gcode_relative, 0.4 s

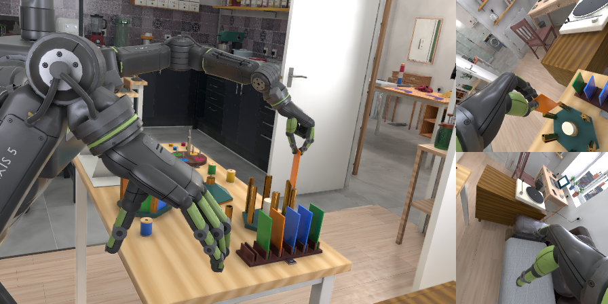R 331 -457 1103, 0 0 -100, 100 0 0, 96, tips 15 -12 123, 21 106 124, 4 106 125, -13 107 122, -28 104 102. L 638 254 1035, 6 1 -100, -100 5 -6, 0, tips 15 -40 124, 23 -54 125, 6 -53 126, -10 -42 56, -22 -42 51. Base. Camera 360 -902 1356, 7 96 -29, 99 -4 10

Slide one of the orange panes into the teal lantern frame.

T2 G91 G1 X-0.3 Y-0.4 Z-8.3
